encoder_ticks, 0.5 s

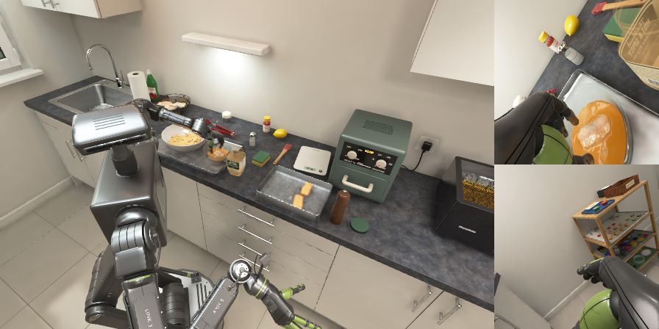R joints 9 60 -20 128 -8 -89 152, 487 -420 110, 90 -4 -43, -4 -100 0, 96, tips 15 -12 123, 21 106 124, 4 106 126, -13 107 121, -27 101 104. L joints 71 99 -82 130 46 -75 68, 345 478 60, -10 17 -98, -85 -52 0, 29, tips 15 -16 125, 15 -77 125, 6 -43 74, -10 -41 66, -21 -40 59. Torso joints 444. Base. Camera 233 -702 911, 18 75 -63, 97 -23 1
2153,2733,1824,3505,1955,1032,3778,96,15,-12,123,21,106,124,4,106,126,-13,107,121,-27,101,104,2859,3175,1118,3528,2574,1193,2823,29,15,-16,125,15,-77,125,6,-43,74,-10,-41,66,-21,-40,59,444,0,0,2048

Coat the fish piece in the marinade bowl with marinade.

2153,2733,1824,3505,1956,1032,3778,96,15,-13,123,21,106,124,4,106,125,-13,106,122,-28,104,102,2867,3213,1133,3527,2603,1210,2783,29,16,-16,125,15,-77,125,7,-43,75,-10,-41,67,-21,-40,59,444,0,0,2048
